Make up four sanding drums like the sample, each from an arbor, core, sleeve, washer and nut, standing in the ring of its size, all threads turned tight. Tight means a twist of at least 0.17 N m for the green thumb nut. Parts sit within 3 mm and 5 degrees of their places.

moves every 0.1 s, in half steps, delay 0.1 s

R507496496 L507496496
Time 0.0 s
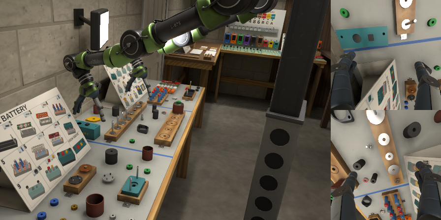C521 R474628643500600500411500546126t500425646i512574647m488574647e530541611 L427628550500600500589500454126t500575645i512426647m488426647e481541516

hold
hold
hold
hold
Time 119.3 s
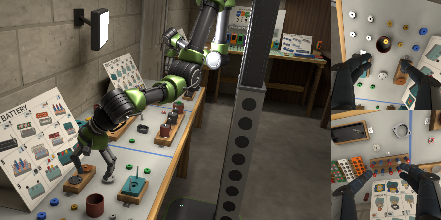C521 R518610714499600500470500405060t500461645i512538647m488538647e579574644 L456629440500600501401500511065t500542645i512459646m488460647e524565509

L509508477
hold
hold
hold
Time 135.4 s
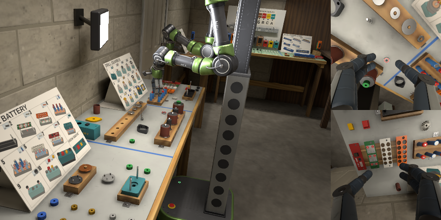C521 R517610776499600500472500404060t500461645i512538647m488538647e579574708 L492628645502600500465501594044t500531645i512470647m488470647e573570593

L346498470498480501500
L346498478500480503500
L347498485498480504500
L348500490498480504500
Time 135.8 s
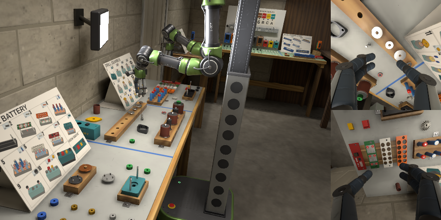C521 R517610776499600500472500404060t500461645i512538647m488538647e579574708 L472628641502600500456501590047t500533645i512468647m488468647e561573600

L350512490500478503500
L353526490500478503500
L356540490500478503500
L359548493500480503500
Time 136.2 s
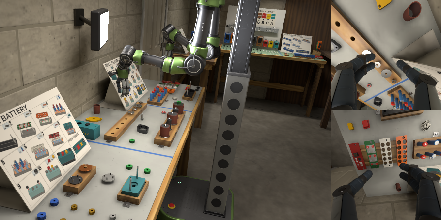C521 R517610776499600500472500404060t500461645i512538647m488538647e579574708 L448630639501600500446501584047t500533645i512468646m488468647e541574605

L362542493
L370530494500492503500
L393526495
L421524495
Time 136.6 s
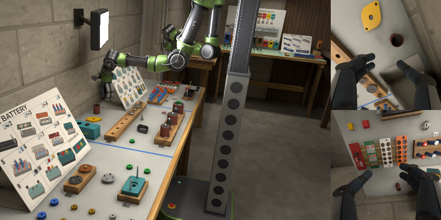C521 R517610776499600500472500404060t500461645i512538647m488538647e579574708 L427636638501600500439501579047t500533645i512468646m488468647e521570609

L455520497
hold
L493504498
hold
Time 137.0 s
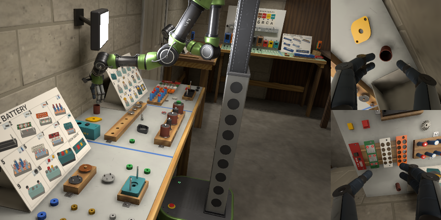C521 R517610776499600500472500404060t500461645i512538647m488538647e579574707 L416640637500600500439500579047t500533645i512468646m488468647e511566610

hold
hold
hold
hold
hold
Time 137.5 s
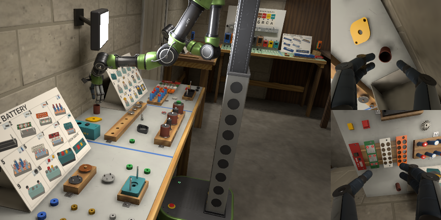C521 R517610776500600500472500404060t500461645i512538647m488538647e579574708 L416640637500600500439500579047t500533645i512468646m488468647e510566610

L504522499t500496500i500504500m500504500
L506548498i500505500m500505500
L506562498t500496500m500505500
L503560497t500496500i500505500m500505500
L502540499501498502500t500496500i500505500m500505500
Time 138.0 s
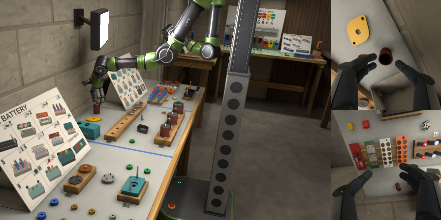C521 R517610776499600500472500404060t500461645i512538647m488538647e579574708 L416646637500600500439501579040t500529645i512472646m488472647e509565610

L502522499t500496500i500505500m500505500
Lt500496500i500505500m500505500
Lt500501500i500505500m500501500
Lt500498499i500501499m500502499
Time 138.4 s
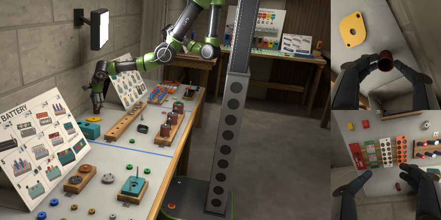C521 R517610776499600500472500404060t500461645i512538647m488538647e579574708 L416651637500600500438500579031t500525645i512477647m488477647e507565610

Lt500493498i500504498m500506498
Lt500488497i500506498m500508498
Lt500491498i500505499m500506499
Li500506499m500507498
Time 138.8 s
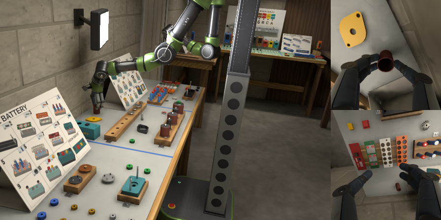C521 R517610776499600500472500404060t500461645i512538647m488538647e579574708 L416651637500600500438500579029t500524645i512478646m488478646e507565610

L502486499t500492498m500508498
L504470499i500507498
L509446498
L520430496t500491498
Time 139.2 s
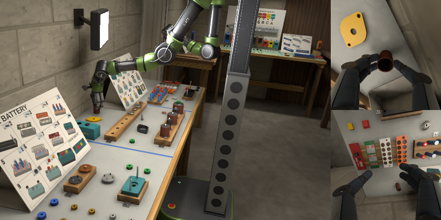C521 R517610776499600500472500404060t500461645i512538647m488538647e579574708 L416649637500600500438500579029t500524645i512478646m488478647e508565610

L552428492t500491497
L587434488t500490497i500508498m500509497
L616442484t500489497m500510497
L632446481i500509498
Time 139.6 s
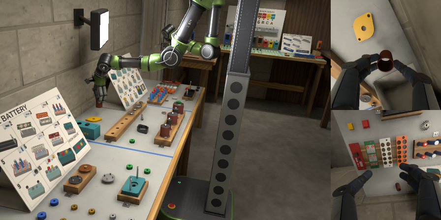C521 R517610776500600500472500404060t500461645i512538647m488538647e579574708 L422639636499600500438499579028t500524645i512478646m488478647e518569609

L636446480i500509497
L636444480
L636442480
L636442480
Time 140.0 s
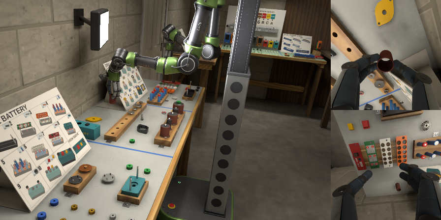C521 R517610776499600500472500404060t500461645i512538647m488538647e579574708 L442631634499600500438499579028t500524645i512479646m488478646e538574605

L637450481
L640460481
L645476480
L646486479
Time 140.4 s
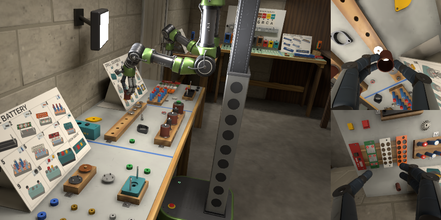C521 R517610776500600500472500404060t500461645i512538647m488538647e579574708 L465623631499600500438499579028t500524645i512479646m488478646e564573601

L646494479
L646498479
L646500479
L646500479
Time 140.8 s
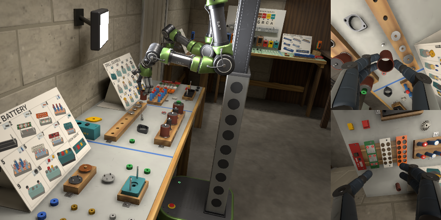C521 R517610776499600500472500404060t500461645i512538647m488538647e579574708 L484622628499600500438499579028t500524645i512479646m488478646e580568598

L646500479
L646500479
L640504478
L629508481
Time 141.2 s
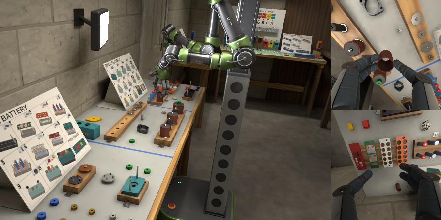C521 R517610776499600500472500404060t500461645i512538647m488538647e579574708 L507622625499600500438500579028t500524645i512479646m488478646e601557591

L602516483
L576522487
L545518490
L523512496
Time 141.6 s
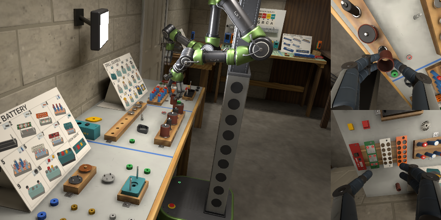C521 R518610776499600500472500404060t500461645i512538647m488538647e579574708 L524624623499600500438500579028t500524645i512479646m488478646e613544580

hold
hold
hold
L502500499500502500500
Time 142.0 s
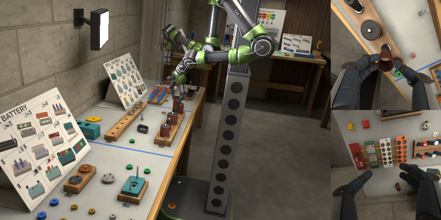C521 R517610776499600500472500404060t500461645i512538647m488538647e579574708 L527625622500600500438500579028t500524645i512479646m488478646e613542575

hold
hold
hold
hold
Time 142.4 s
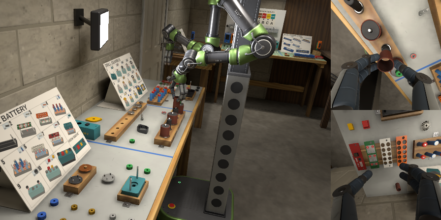C521 R517610776499600500472500404060t500461645i512538647m488538647e579574708 L527625622500600500439500579028t500524645i512479646m488478646e614542577

hold
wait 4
L500500503
hold
hold
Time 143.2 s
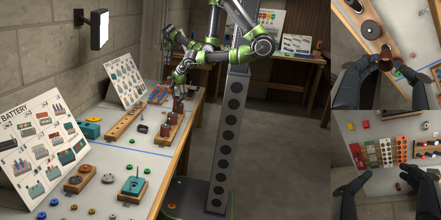C521 R517610776499600500472500404060t500461645i512538647m488538647e579574708 L527625622500600500439500579028t500524645i512479646m488478646e613543576

hold
hold
hold
L499504498
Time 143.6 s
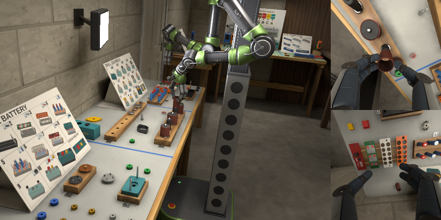C521 R517610776499600500472500404060t500461645i512538647m488538647e579574708 L527625623500600500439500579028t500524645i512479646m488478646e613543575

L497510500499500498500
L496518498
L499526498
L499530498
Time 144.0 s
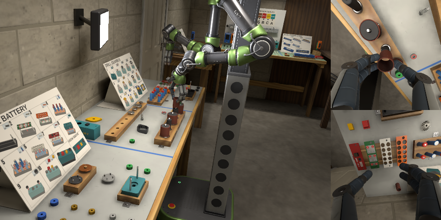C521 R517610776499600500472500404060t500461645i512538647m488538647e579574708 L527627622500600500439500579028t500524645i512479646m488478646e612544577

L500532500
L500538500
L500546500
L500554500
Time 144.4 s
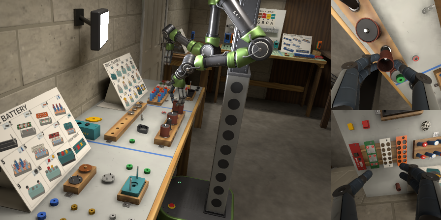C521 R517610776499600500472500404060t500461645i512538647m488538647e579574708 L526632622500600500439501579028t500524645i512479646m488478646e611545577

L502556499
L500550500
L502538499
L502524499
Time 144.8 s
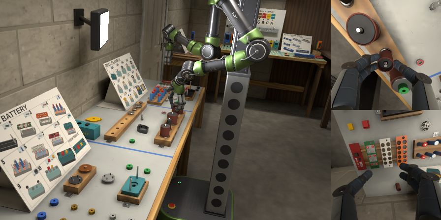C521 R517610776499600500472500404060t500461645i512538647m488538647e579574708 L526640622500600500439501579028t500524645i512479646m488478646e609547578

hold
hold
L500502500
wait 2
Lt500491498i500506499m500508498
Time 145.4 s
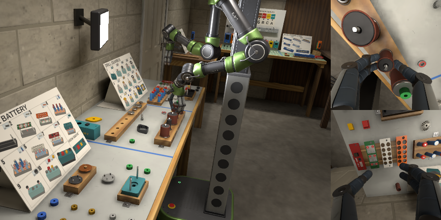C521 R517610776499600500472500404060t500461645i512538647m488538647e579574708 L527642622500600500439500579028t500524645i512479646m488478646e608548578

L500500500t500497499i500502499m500503499
Lt500501500i500499500m500499500
Lt500502500i500498500m500498500
Lt500503500i500497500m500497500
Lt500504500i500496500m500496500
Lt500505500i500495500m500495500
Lt500503500
R497500500500498500500t500504500i500496500m500496500 L500494500i500497500
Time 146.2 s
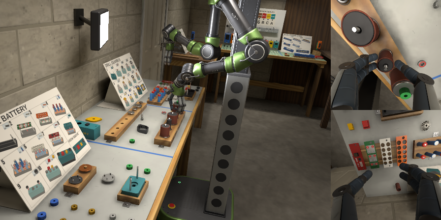C521 R517610776499600500472500404060t500461645i512538647m488538647e579574708 L527642622500600500439501579039t500529645i512474646m488473647e608548578

R486504499500490500500t500507500i500494500m500494500 L500474500
R472508501500482500500t500509499i500493499m500493499 L497450500500498500500
R457512500500474500500t500502500i500497500m500497500 L484420500500496500500
R449516502500470500500t500504500i500495500m500495500 L466404503500492500500
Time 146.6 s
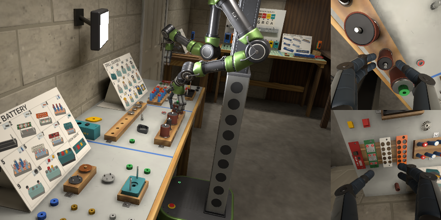C521 R516610776500600500475500403049t500467645i512533647m488533647e578574708 L526640622500600500439500579042t500530645i512471646m488471647e609547578

R443516502500468500500t500510498i500492499m500492499 L432412507500488500500
R439518503500468500500t500524492i500482495m500482495 L399434511500486500500
R435520501500468500500t500504499i500496499m500496499 L370462512500484500500
R432520501500468500500t500493503i500504502m500504502 L357480513500484500500
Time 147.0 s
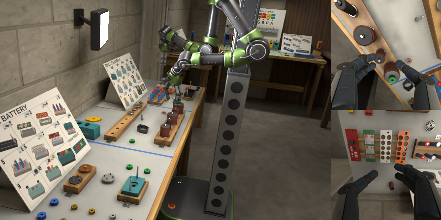C521 R508613776500600500491500400028t500478643i512524645m488524645e575574711 L518627623500600500435500576043t500530645i512471646m488471647e609549584

R433520502501468502500i500508503m500508503 L351492508500484500500
R433518500500466503500 L351496503500484500500
R436518500500466503500 L352498491500484500500
R436518500500468500500t500499500 L356498477500484500500
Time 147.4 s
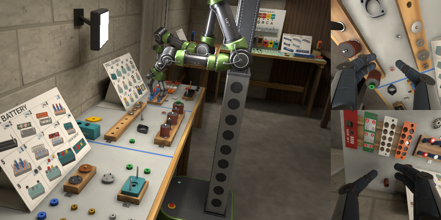C521 R496616777500600500511500401038t500472646i512527647m488527647e570574714 L493624625500600500428500569043t500530645i512471646m488471647e588565596

R435518501500468500500 L366498452500484500500
R435518501500468500500 L385498425500484500500
R436518503500468503500 L419498395500482500500
R438518501500468503500 L452498372498482501500
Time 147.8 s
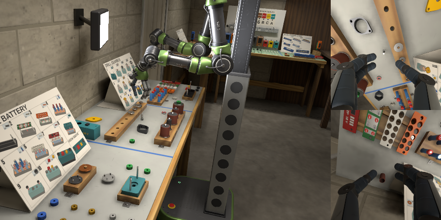C521 R487619777500600500526500403039t500471646i512527647m488527647e565574717 L475624620501600500423500564043t500530645i512471646m488471647e574571602

R439518500500468503500 L481498357498484501500
R439518500501468502500 L500498351498484501500
R438518501501468502500 L515500349498484501500
R435520501500468500500 L523500350498484501500
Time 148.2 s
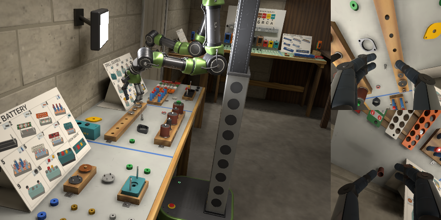C521 R477622777500600500542500409039t500471646i512527647m488527647e560573719 L469624599500600501417500556043t500530645i512471646m488471647e567572608

R435522501500468500500 L524500351497484500500
R438524501500468500500 L523500350497484500500
R445524500501468502500 L517500350499484498500
R455524500500466503500 L512500349499484498500
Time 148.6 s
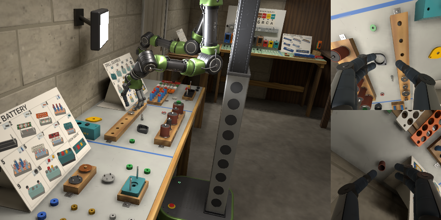C521 R466626778501600500559499419039t500471646i512527647m488527647e552571723 L472624574500600501412500548043t500530645i512471646m488471647e559573611

R463524500500466503500 L506500349499484498500
R472524501501468502500 L503498349497484500500
R480518501501478502500 L501498348497484500500
L496498349497482500500
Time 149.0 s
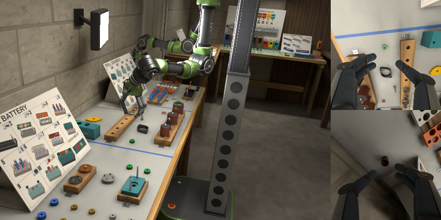C521 R460630778500600500570500429039t500471646i512527647m488527647e549570725 L473625554500600501409500541043t500530645i512471646m488471647e551574606

L494498356499482498500
L492498366500482500500
L494498386500484500500
L495498412498486501500
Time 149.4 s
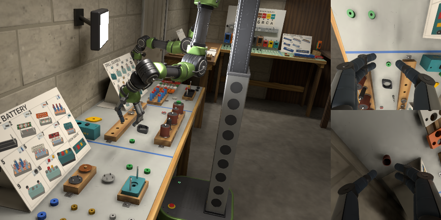C521 R458631778500600500574500433039t500471646i512527647m488527647e548569725 L472625531500600501406500533043t500530645i512471646m488471647e541573594

L498498446497490500500
L500498473
hold
L503498497500498500500
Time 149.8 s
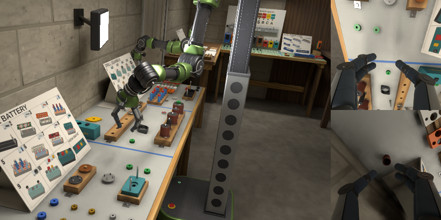C521 R458631777500600500574500433039t500471646i512527647m488527647e548569725 L471625520500600500404500527043t500530645i512471646m488471647e537572586

hold
hold
hold
hold
hold
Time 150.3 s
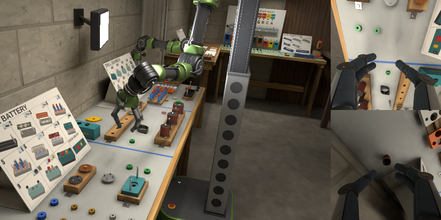C521 R458631778500600500574500433039t500471646i512527647m488527647e548569725 L471625520500600500403500526043t500530645i512471646m488471647e537572586

R504526499
R506554498499500498500t500505500i500496500m500496500
R506582498i500495500m500495500
R504594499t500505500i500495500m500495500
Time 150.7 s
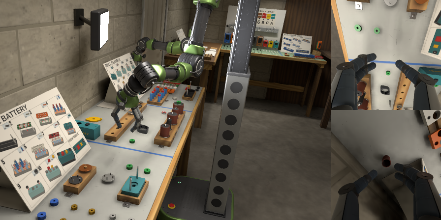C521 R459637777500600500574499433033t500475646i512525647m488525647e547569726 L471625520500600500403500526043t500530645i512471646m488471647e537572586

R503588500t500505500i500495500m500495500
R503572500t500505500i500495500m500495500
R503546500t500505500i500495500m500495500
R503524500501498502500t500503500i500498500m500495500
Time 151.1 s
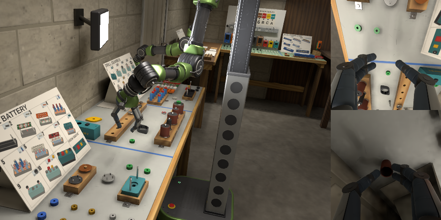C521 R459649777501600500574499433024t500479646i512520647m488520647e545568727 L471625520500600500403500526043t500530645i512471646m488471647e537572586

Rt500504499i500497499m500498499
Rt500509497i500494498m500494498
Rt500513494i500490496m500491496
Rt500513495
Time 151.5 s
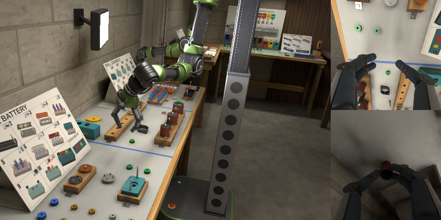C521 R459651777500600500575500433022t500480646i512519647m488519647e545568727 L471625520500600500403500526043t500530645i512471646m488471647e537572586

Rt500513495i500489497m500490497
hold
R503498500
R503484500500500503500
R503468500501500504500
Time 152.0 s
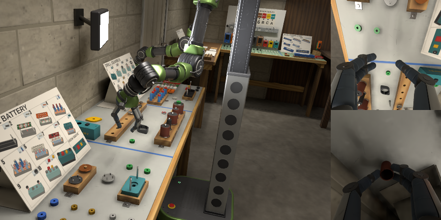C521 R459651777500600500575500434020t500481645i512519647m488519646e545568727 L471625520500600500403500526043t500530645i512471646m488471647e537572586

R503440500504500507500
R507416499505500509500
R516390497508498512500
R532374491509498513500 L503498500
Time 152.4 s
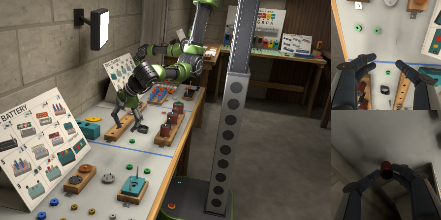C521 R459644777497600501575503433020t500481645i512519647m488519646e548569725 L471625520500600500403500526043t500530645i512471646m488471647e537572586

R564382482507498515500
R594400471509498513500
R623434462509498513500
R638462454509498513500
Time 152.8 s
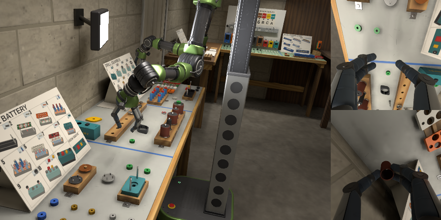C521 R466626775490599506575512435020t500481645i512519647m488519646e561573719 L471625520500600500403500526043t500530645i512471646m488471647e537572586

R644484443508498512500
R641494430506498510500
R632498417503498503500
R621500405497498497500
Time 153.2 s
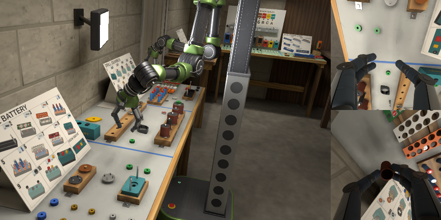C521 R489621766482598511574520436020t500481645i512519647m488519646e589573703 L471625520500600500403500526043t500530645i512471646m488471647e537572586

R605500390492498491500
R591500379489498488500
R574500369488498486500
R559498361488498486500
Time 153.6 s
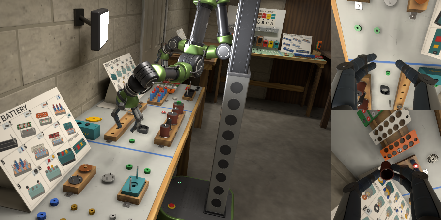C521 R505621749486599508576516437020t500481645i512519647m488519646e606567697 L471625520500600500403500526043t500530645i512471646m488471647e536572586

R542498357488498486500
R530500352490498485500
R520500350491498484500
R513500348493498485500
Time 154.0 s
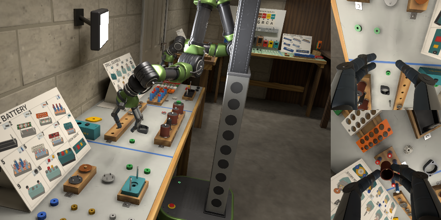C521 R512621729492600503577508437020t500481645i512519647m488519646e615565706 L471625520500600500403500526043t500530645i512471646m488471647e536572586

R509500346495498488500
R508500345
R509500343498498494500
R509498343t500511497i500489496
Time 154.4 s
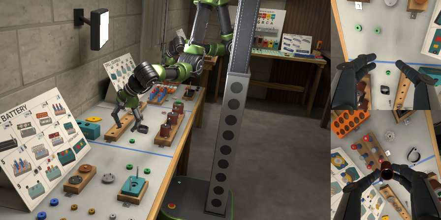C521 R514621706499600501578501438020t500481645i512519647m488519646e610566723 L471625520500600500403500526043t500530645i512471646m488471647e536572586

R511498342499498498500
R511498342
R511500342499498498500
R511500342
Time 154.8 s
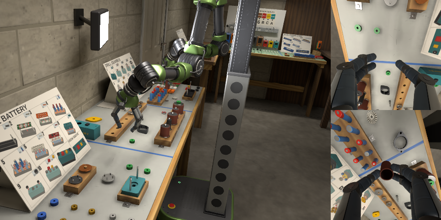C521 R515621683499600501579501438021t500481645i512519646m488518646e594570728 L471625520500600500403500526043t500530645i512471646m488471647e537572586

R510500348
R510500356499498498500
R508502379
R508504406
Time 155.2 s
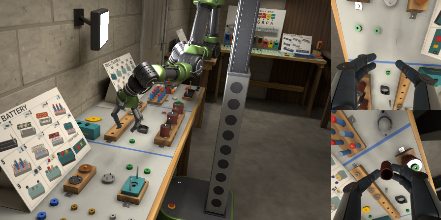C521 R517621659500600501579501439021t500481645i512518646m488518646e580574719 L471625520500600500403500526043t500530645i512471646m488471647e537572586

R507504441497498500500
hold
hold
hold
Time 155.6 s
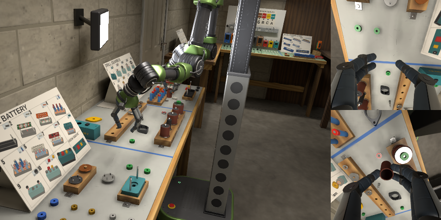C521 R517622647500600500580500440021t500481645i512518646m488518646e575574711 L471625519500600500403500526043t500530645i512471646m488471647e537572586

hold
hold
hold
hold
